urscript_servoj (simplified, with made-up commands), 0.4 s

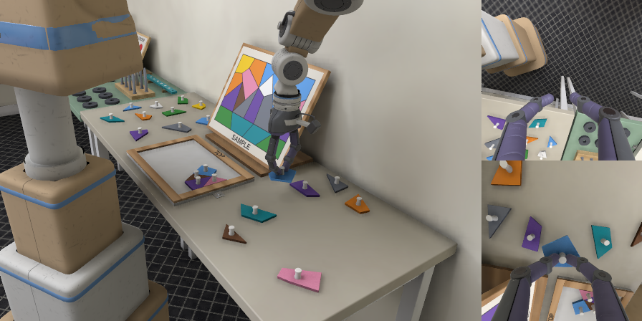R joints 76 73 -113 111 -57 -16 -36, 254 -442 81, 0 0 -100, -94 34 0, 7, tips 0 -11 146, 0 13 146. L joints 105 70 -124 124 -70 -7 36, 270 410 171, 0 0 -100, 26 97 0, 25, tips 0 21 146, 0 -21 146. Torso joints 639. Base. Camera -551 -731 528, 80 39 -45, 45 -89 2
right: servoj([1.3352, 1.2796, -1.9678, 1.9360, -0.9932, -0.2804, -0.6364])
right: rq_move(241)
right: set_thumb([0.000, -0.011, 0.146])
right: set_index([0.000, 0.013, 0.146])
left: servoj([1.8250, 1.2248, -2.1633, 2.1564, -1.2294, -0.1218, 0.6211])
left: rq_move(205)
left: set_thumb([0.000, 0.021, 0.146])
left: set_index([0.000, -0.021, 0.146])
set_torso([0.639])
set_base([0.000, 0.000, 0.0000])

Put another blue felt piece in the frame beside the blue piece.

right: servoj([1.3090, 1.1765, -1.9207, 1.9701, -1.0463, -0.3206, -0.1896])
right: rq_move(255)
right: set_thumb([0.000, -0.008, 0.145])
right: set_index([0.000, 0.009, 0.145])
left: servoj([1.8251, 1.2256, -2.1634, 2.1568, -1.2294, -0.1218, 0.6207])
left: set_index([0.000, -0.021, 0.147])
